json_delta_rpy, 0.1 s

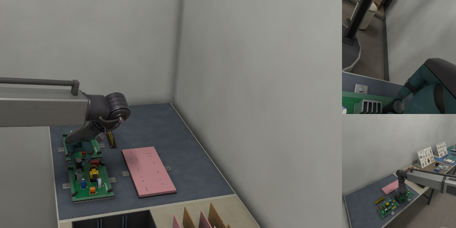R 636 210 60, -1 2 -100, -88 47 2, 2, tips 15 31 121, 16 62 122, 7 32 71, -7 29 65, -17 31 57. Base. Camera 565 -830 758, 29 84 -45, 95 -29 8

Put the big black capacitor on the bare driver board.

{"arm": {"position": {"x": 0.3, "y": 0.3, "z": -0.6}, "grip": 0.00}}
